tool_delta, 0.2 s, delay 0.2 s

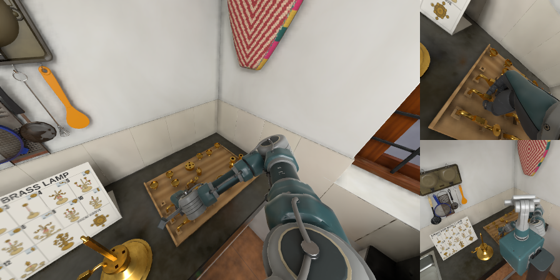R -135 638 301, -1 100 0, -63 0 78, 4, tips 15 32 125, 16 60 126, 7 44 74, -10 40 66, -21 39 59. Base. Head -40 38. Camera 701, 0 62 79, 100 0 0

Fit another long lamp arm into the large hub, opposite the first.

R499500501501500500496t500508498i501489497m500500500r500500499l500500499 B500500500
